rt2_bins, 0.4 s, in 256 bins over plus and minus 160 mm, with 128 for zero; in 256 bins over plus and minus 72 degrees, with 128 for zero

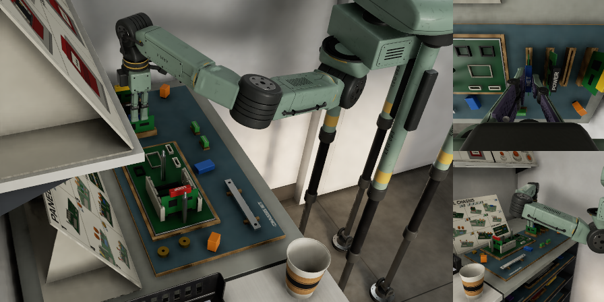R 722 -189 96, 0 0 -100, 0 -100 0, 11. Base. Camera 1024 915 932, -36 -68 -64, -91 41 8

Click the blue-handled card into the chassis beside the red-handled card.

0 128 128 137 128 128 128 254 128 128 128
